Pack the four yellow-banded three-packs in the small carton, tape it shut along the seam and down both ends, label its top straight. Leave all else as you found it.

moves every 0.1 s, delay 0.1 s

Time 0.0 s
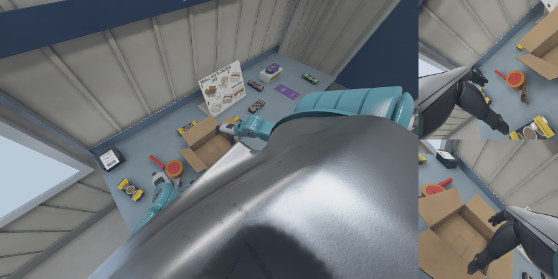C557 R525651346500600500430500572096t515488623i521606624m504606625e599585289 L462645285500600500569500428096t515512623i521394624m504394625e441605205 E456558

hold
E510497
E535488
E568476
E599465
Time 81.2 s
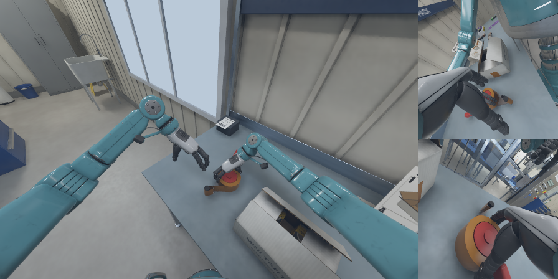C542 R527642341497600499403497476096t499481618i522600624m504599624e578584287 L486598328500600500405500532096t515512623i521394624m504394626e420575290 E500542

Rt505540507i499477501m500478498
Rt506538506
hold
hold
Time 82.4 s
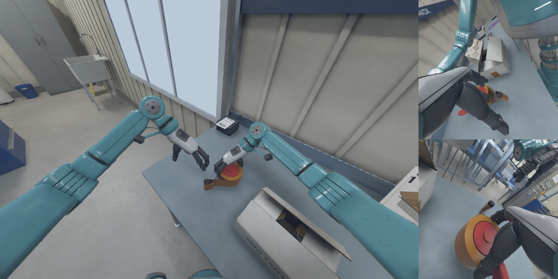C542 R527628341497600499403497476096t501484620i523601624m504600625e583581288 L486598328500600500405500532096t515512623i521394624m504394626e420575290 E500542

hold
hold
R499492494504495497500 Lt500495501i500508501m500505499
R499486488507490493500 Lt500489501i500514501m500511499
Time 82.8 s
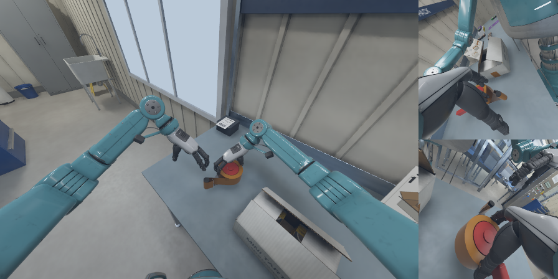C542 R527626340497600499403497475096t501484620i523601624m504600625e583580288 L486598328500600500405500532096t515512623i521395624m504394626e420575290 E500542

R499483484509488491500 Lt500488501i500514501m500511500
R498483484509488492500 Lt500487500i500512500m500513500
R498483484509488492500 Lt500488500i500505500m500512500
R498484485509488492500 L502500501501500499500t500495500i500504500m500506500
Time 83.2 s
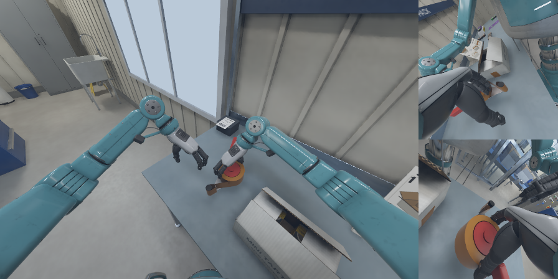C542 R526619335508599513409513460096t501484620i523601624m504600625e587579288 L486598328500600500405500532071t515497624i521412626m504409625e420575290 E500542

R499484485508488492500 L510497504505500495500t500495500i500504500m500505500
R499484484508489492500 L518494508509499491500t500490500i500507500
R499484484509489492500 L523492511511499489500t500499500i500501500m500502500
R498484484509488491500 L523490511512499488500t500492500i500505500m500504500
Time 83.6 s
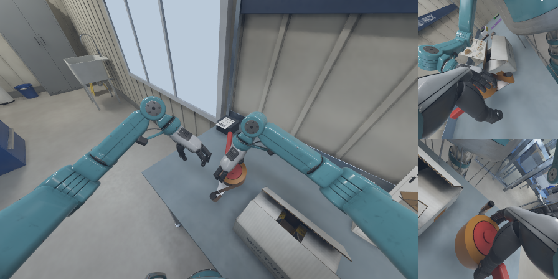C542 R526613329516595527420529448096t501484620i523601624m504600625e589577288 L491596330509599509405506531056t515487624i521418626m504416625e420576290 E500542

R498484485508488491500 L522489510512499488500t500503500i500499500m500501500
R498484484508488492500 L521488511512499488500i500499500
R499484484509488492500e501488506 L520486510512499488500
R499485486508489493500e502485507 L520485509512499489500m500499500
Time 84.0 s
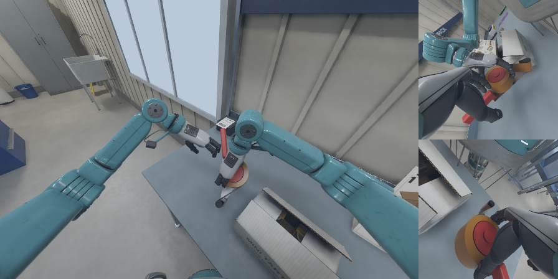C542 R526606323521588543434545440096t501484620i523601624m504600625e589574290 L502591336525593525407517532056t515489625i521418626m504417625e423579289 E500542

R500491491505493495500e502488505 L519484509513499489500
R500496496 L517484509512499489500
L510490505507499493500
L504496502
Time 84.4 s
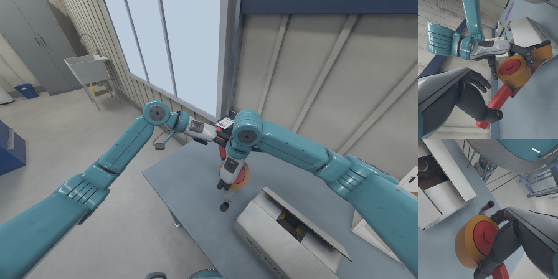C542 R526603320523583550443553438096t501484620i523601624m504600625e590570292 L509585340538583541409525534058t515490624i521417626m504417625e425582288 E500542

hold
hold
hold
L505510506499500499500
L510520512497499498500
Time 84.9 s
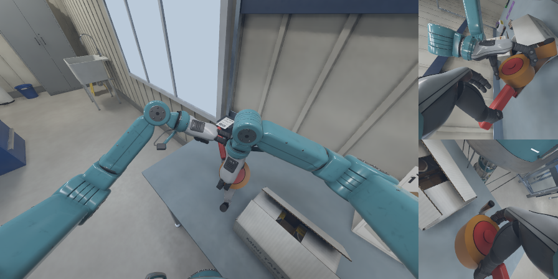C542 R526603320523584550443553437096t501484620i523601624m504600625e589570292 L510584341539582541410526534058t515490624i521417626m504417625e426582288 E500542

L512525513
L512524512
L511524511
L511523511
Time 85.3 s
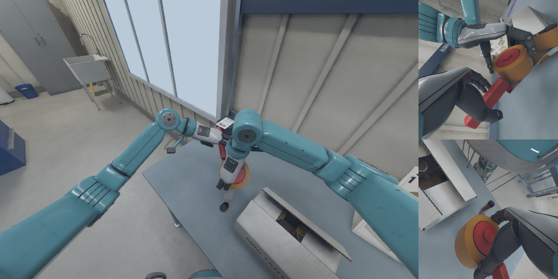C542 R526603320523584550443553437096t501484620i523601624m504600625e589570292 L515595346540583539410528533058t515490624i521417626m504417625e431584287 E500542

L511522510
L510520509
L508516507
L505512506
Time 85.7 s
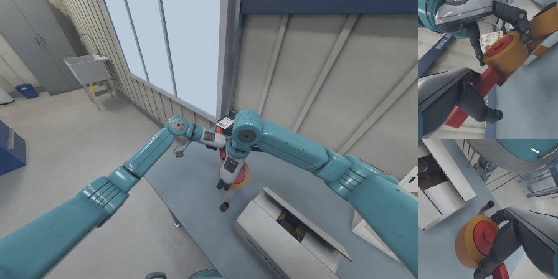C542 R526603320523584550443553437096t501484620i523601624m504600625e589570292 L519604350540583539410528533058t515490624i521417626m504417625e437585288 E500542

L503506503
hold
hold
hold
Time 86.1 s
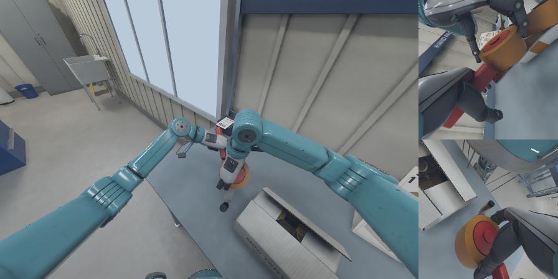C542 R526603320523584550443553437096t501484620i523601624m504600625e589570292 L521606351540583540410528533058t515490624i521417626m504417625e439585288 E500542

hold
Lt517502499i500514500m500515500
Lt518502499i502510502m499512502
Lt517501499i501522496m501520494
Lt515500498i500521494m501520492
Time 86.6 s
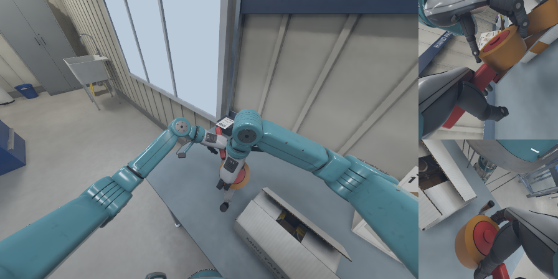C542 R526603320523584550443553437096t501484620i523601624m504600625e589570292 L521606351540583540410528533049t530491624i522427627m503428626e439585288 E500542

Lt514500498i499521493m501519491
Lt513500497i498519491m501517489
Lt512500496i497518489m501516487
Lt512499496i497517488m500515486
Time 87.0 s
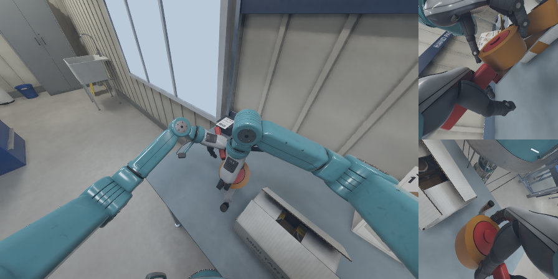C542 R526603320523584550443553437096t500485619i523601624m504600625e589570292 L521606351540583540410528532023t547492621i521455617m506453613e439585288 E500542

Lt512499496i497515486m500513485
L499500500t512499496i500514485m500511485
Lt511499495i502511486m500509485
Lt511498495i503505491m500505488
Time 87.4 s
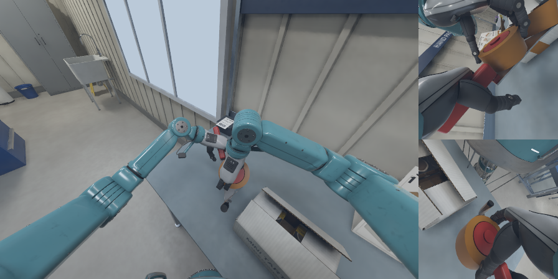C542 R526603320523584550443553437096t498485619i523601624m504600625e589570292 L521606351540583540410528532004t563491616i519474600m505470594e439585288 E500542

Lt510498495i501498497m500501491
Lt501475500i499495500m500498494
Lt499467497i498492502m500498494
Lt492458490i499491502m500498494
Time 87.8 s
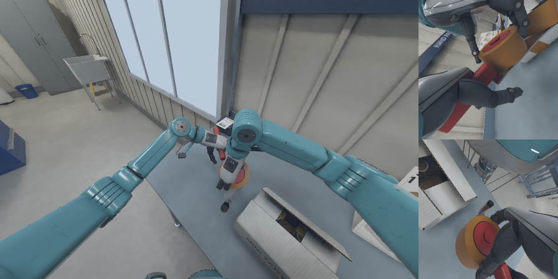C542 R526603320523584550443553437096t499485619i523601624m504600625e589570292 L520606351540583540410528532000t572478612i520472595m505472582e439585288 E500542

Lt487460485i499491501m501498493
Lt482465482i499499495m501498493
Lt480469479i499506489m501499492
Lt479471478i500508488m501499491
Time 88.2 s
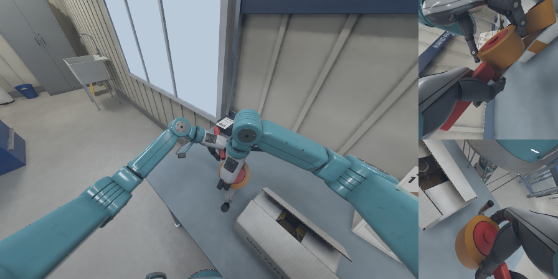C542 R526603320523584550443553437096t499485619i523601624m505600625e589570292 L520606352539583540410527533000t562444605i518465594m506469579e439585288 E500542

Lt480473476i501505493m501500491
Lt482475477i500502497m500499490
Lt490481482i500501500m500499491
hold
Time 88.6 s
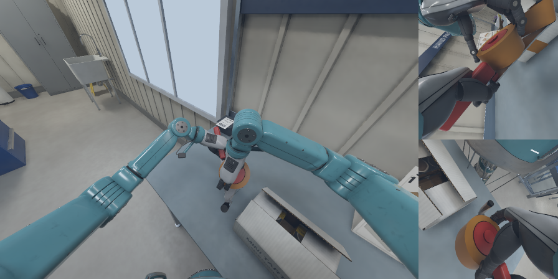C542 R526603320523584550443553437096t499485619i523601624m505600625e589569292 L520606352540582541410527533000t546433600i519470586m506470578e439585288 E500542

hold
R500501501t502519505i499488502m500488500
Rt501500500i500500501m500499500
Rt500499499i500501500m500501500
Rt500498499i500501500m500501500
Rt500499499m500501500
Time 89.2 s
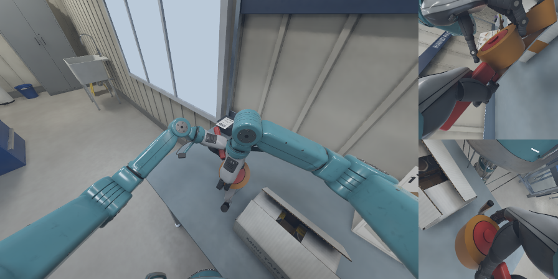C542 R526603320523584550443553437096t499482618i524604623m505602624e589570292 L520606352539582541410527533000t545432601i519469588m506470578e439585288 E500542

Rt500497499i499501500m500502500
Rt504493497i498508498m500510497
Rt514489494i497517492m499515494
Rt514490494i498514493
Rt509497499i499505496
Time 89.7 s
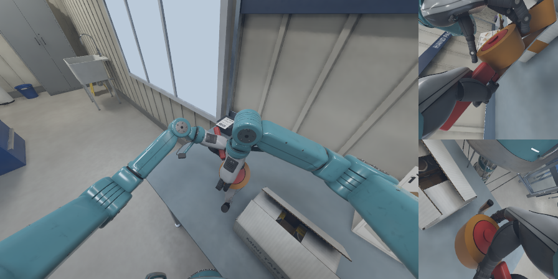C542 R526603320523584550443553438096t504474615i522613621m505612622e589570292 L520606351540582541410527533000t545432601i519469588m506470578e439586287 E500542

R500500499t506502502i500499500m500501499
Rt502505503i500497501
Rt501505502
Rt500504502
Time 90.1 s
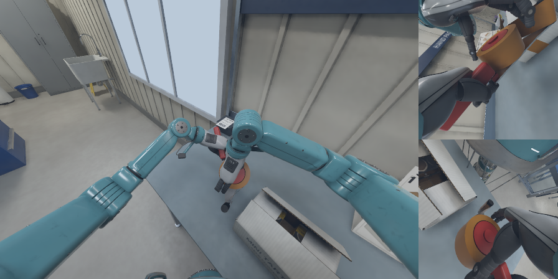C542 R526603320523584550442553438096t515473615i521618617m504617619e589570292 L520606351540582541410527533000t545432601i519469588m506470578e438586287 E500542

R498494496e501493503
R495482490e501483507
R492474485501498499500e497475511
R490472483501494497500e493468514
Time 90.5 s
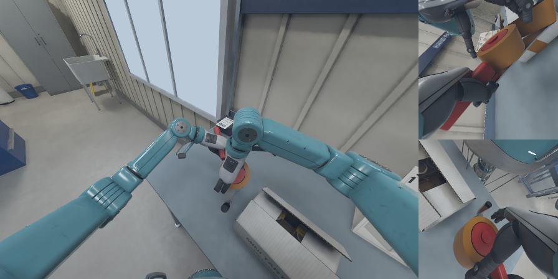C542 R525600318523584550442553438096t515476617i521617617m504617619e590566293 L520606351540582541410527533000t545432601i519469588m506470578e438586287 E500542

R491478487501494496500e492471512
hold
hold
hold
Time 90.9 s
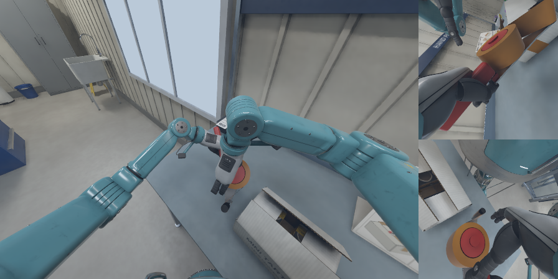C542 R522591313523582553449556435096t515477617i521617617m504617619e587556298 L520606351540582541410527533000t545432601i519469588m506470578e439586287 E500542

R500500500
hold
hold
L500498499
hold
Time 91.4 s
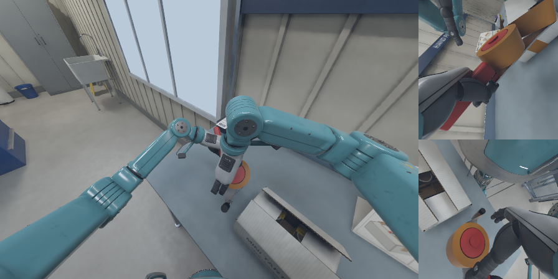C542 R521591313523582553449556435096t515477617i521617617m504617619e587556298 L520606351540582541410527533000t545432601i519469588m506470578e439586287 E500542

L500498499
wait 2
R496498500502493496500t500501501i500498502m500498502e493488505
R492496500504487491500t500508504i500492505m500492505e486478509
R490496500504485490500t500511506i500488507m500488506e483474509
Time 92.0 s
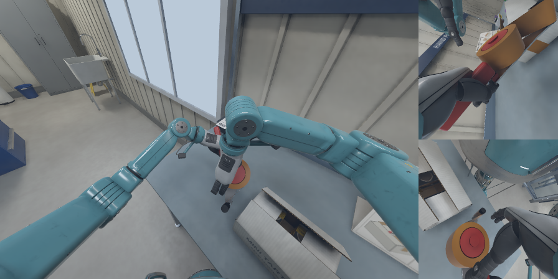C542 R521591313522581554452558434096t515477617i521617618m504617619e586555298 L520606351540582541410527533000t545432601i519469588m506470578e438586287 E500542

R491498500504485490500t500510505i500487506m500488505e483477507
R492500501504484490500t500507503i500487503m500489502e482481506
R492500502504484490500t500510502i500489501e482482505
R492499502504484490500t500511501i500495500m500495500e482480504
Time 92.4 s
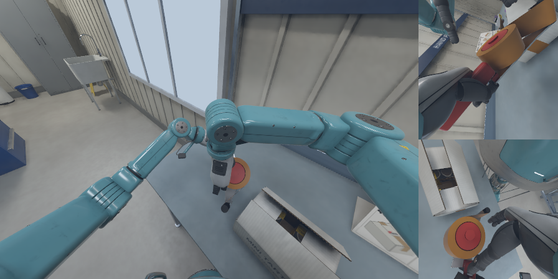C542 R517590314521574564477567430096t515488623i521601625m504603625e579545302 L521606351540582541410527533000t545432601i519469588m506470578e438586288 E500542

R492499501504485490500i500497500m500495500e482483503
R492499501504485490500t500501500m500499500e481488502
R492499502504484490500t500509501i500492501m500495500e483486502
R492499502505484490500t500501500i500499500m500498500e483482501
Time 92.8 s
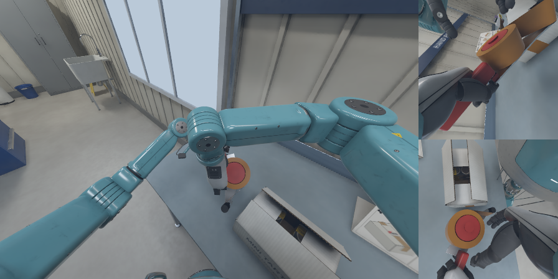C542 R514590315516567572504573431083t515498624i521595625m504597625e571539303 L521606351540582541410527533000t545432601i519469588m506470578e439586288 E500542

R492499502505485490500i500501500m500498500e484484500
R492498502504485490500e483488499
R492499501504484490500t500499500
R492500501504484490500
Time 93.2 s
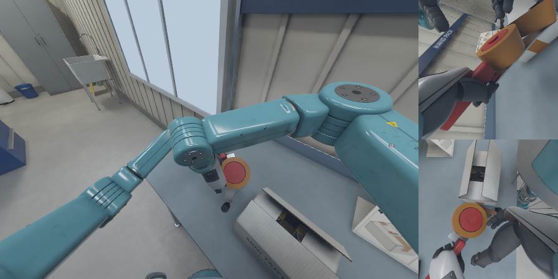C542 R510589316508561579529575440080t515500624i521593626m504594625e564532303 L521606351540582541410527533000t545432601i519469588m506470578e438585288 E500542

R493500502504485490500
R493499503504485490500
R493499502504484490500
R492499502504484490500e490499499
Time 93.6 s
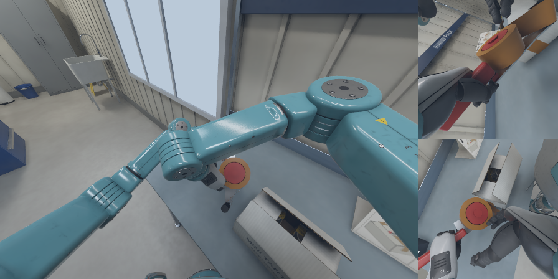C542 R506588318498556583553571454080t515499624i521594626m504594625e558530303 L521606351540582541410527533000t545432601i519469588m506470578e438586287 E500542

R492499502504484490500e492507500
R493499502504485491500e493510500
R493499502505485491500e494510500
R493499503505485490500e494512500
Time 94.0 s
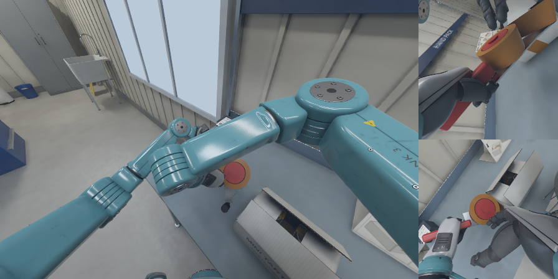C542 R503588319486552584571565472080t515499624i521594626m504594625e554531302 L521606351540582541410527533000t545432601i519469588m506470578e438586287 E500542

R492499503505484490500e496510500
R492499502504484490500e497509500
R493498502504484490500e498508500
R493499503504485490500e499508500
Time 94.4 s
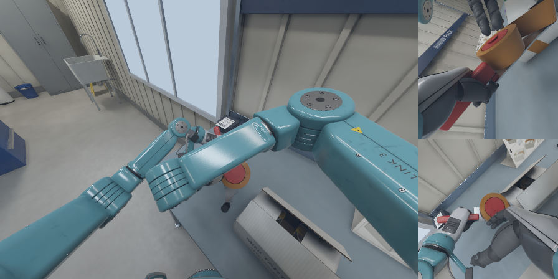C542 R499587320474549583584554494080t515499624i521594626m504594625e552535302 L521606351540582541410527533000t545432601i519469588m506470578e438586287 E500542

R493499503505485490500e499505500
R493499503505484490500e501505500
R493499503504484490500e504505501 L501496500499500500500
R493498503504485490500e504505501 L504478501503500502500
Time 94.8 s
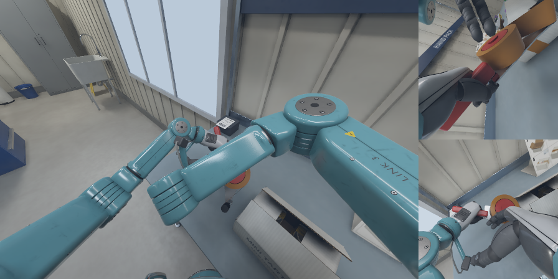C542 R496587321463549579590541517080t515499624i521594626m504594625e552538303 L521606351540582541410527533000t545432601i519469588m506470578e438586288 E500542

R492499503504485490500e504504501 L507459503507500505500
R492498503505484491500e504503500 L508447503509499506500
R493498503505484491500e507500501 L509447502509499506500
R493498503504485490500e505495501 L510448502510499506500
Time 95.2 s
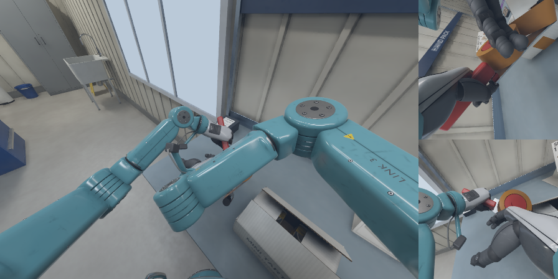C542 R492586322453551572588526540080t515499624i521594626m504594625e554540303 L523592353535580549408518535000t545432601i519469588m506470578e439579292 E500542

R492498504504485490500 L510448502511498506500
R492498504504484490500 L510449500512498506500
R492498503504484490500 L511449497514498505500
R492498503504484490500e500479498 L512451495515498504500
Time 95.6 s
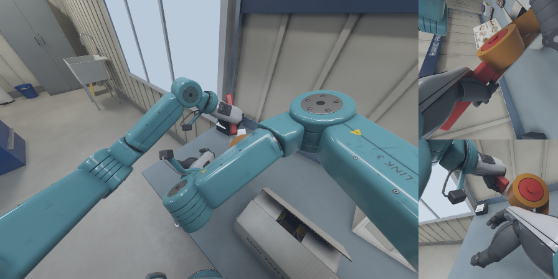C542 R489585323445554563579511560080t515499624i521594626m504594625e555535303 L527570354526573564406503535000t545432601i519469588m506470578e442568298 E500542

R492498503504485490500 L513453493516498503500
R492498504504484490500 L512457490516498502500
R493498503504485491500e502482497 L512460487516499502500
R496498502503491495500e501487498 L512466485517499501500
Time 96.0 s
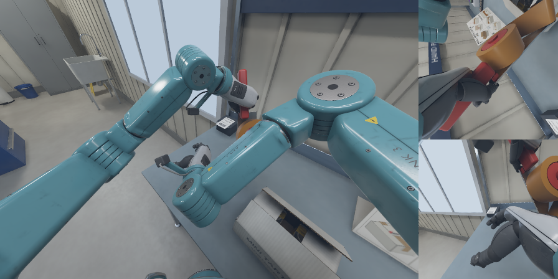C542 R485585325440559554564496577080t515499624i521594626m504594625e556527302 L532550352521556580405490531000t545432600i519469588m506470578e445558301 E500542

R499499500501497498500e500494499 L512471482517500500500
L512479479517501499500
L512485476517502498500
L512493473516503497500
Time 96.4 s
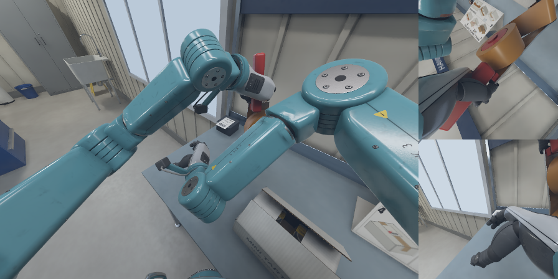C542 R484585325439561550557491582080t515499624i521594626m504594625e556524302 L537537345520533592405482527000t545431600i519469588m506470578e447554302 E500542

L511498474515503497500
L506499483510502498500
hold
hold
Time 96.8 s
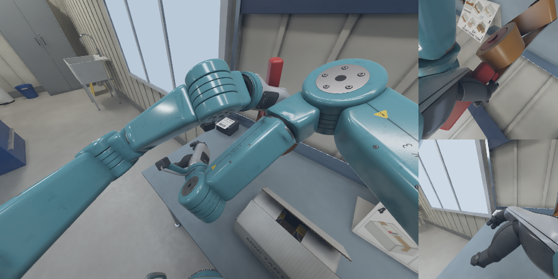C542 R484585325439561550557491581080t515499624i521594626m504594625e556524302 L541535336524512596406479526000t545431600i519469588m506470578e448559301 E500542

L500500500
hold
B499500497
B498500489
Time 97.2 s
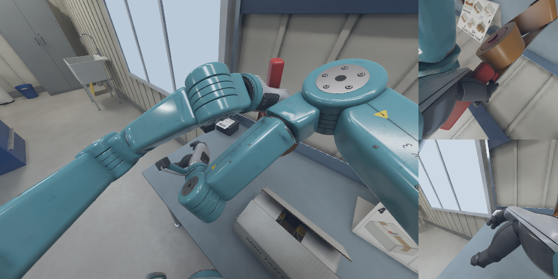C542 R484585325439561550557491581080t515499624i521594626m504594625e556524302 L541535335524511596406479526000t545431600i519469588m506470578e447559301 E500542

B496500478
B493500467
B491499457
B489499447
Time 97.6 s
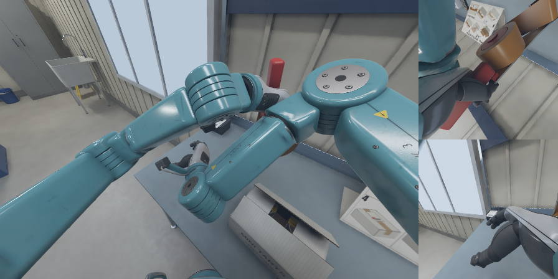C542 R484585325439561550557491581080t515499624i521594626m504594625e555524303 L541535335524511596406479526000t545431600i519469588m506470578e446559300 E500542

B488500439
B487501433
B486500428
B485500425
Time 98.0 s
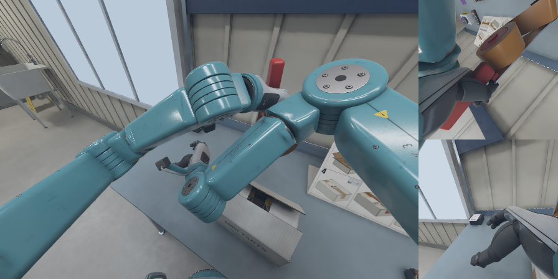C542 R484585325438561550557491581080t515499624i521594626m504594625e554524304 L541535335524511596406479526000t545431600i519469588m506470578e445559300 E500542

B485500424
B485500424
B486500426
R499500500 B486501430
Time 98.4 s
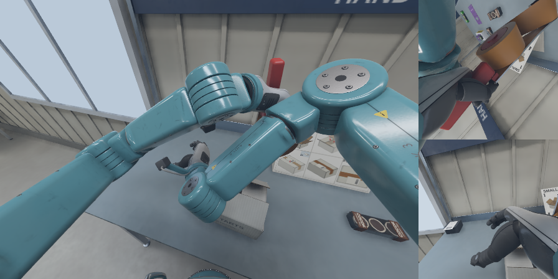C542 R484585325438561550557491581080t515499624i521594626m504594625e553524304 L541535336524511596406479526000t545431600i519469588m506470578e445559300 E500542

B487500435
B489500442
B491500451
B492500460
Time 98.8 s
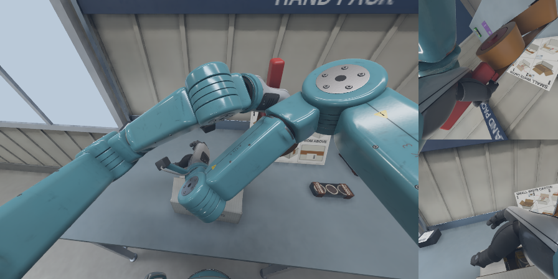C542 R484585325438561550557491581080t515499624i521594626m504594625e554524303 L541535335524511596406479526000t545431600i519469588m506470578e446559301 E500542

B494500470
B496500482
B499500493
hold
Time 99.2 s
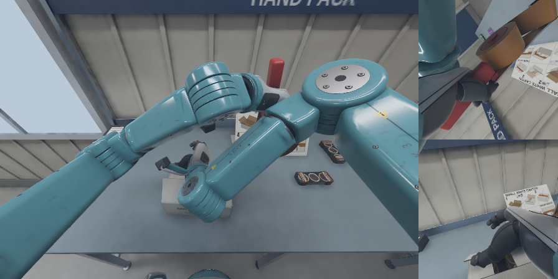C542 R484585325438561550557491581080t515499624i521594626m504594625e556524302 L541535336524511596406479526000t545431600i519469588m506470578e447559301 E500542

hold
hold
hold
hold
